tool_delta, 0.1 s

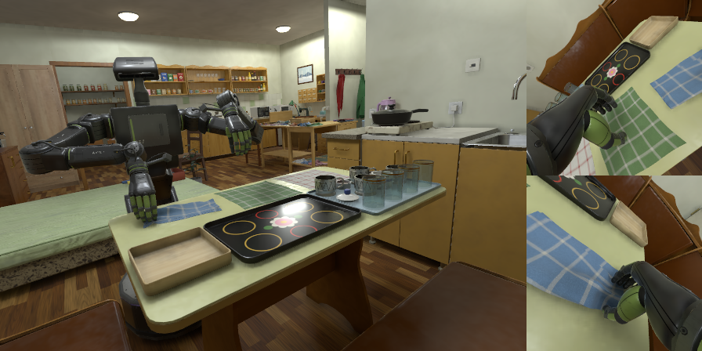R -396 313 868, 0 100 -1, 45 0 -89, 51, tips 16 17 124, 21 82 125, 4 84 125, -12 83 122, -27 83 110. L -118 152 1065, -1 100 1, -43 -1 90, 52, tips 15 -14 124, 21 -81 125, 4 -81 125, -13 -81 122, -28 -83 109. Base. Camera 328, -2 23 97, 100 7 0

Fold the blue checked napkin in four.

R499499504500500500494t500501500i500497499m500494500r500492500l499494500 L500500500500500500501t500500500i501500500m500500500r500499500l500499500 B500500500
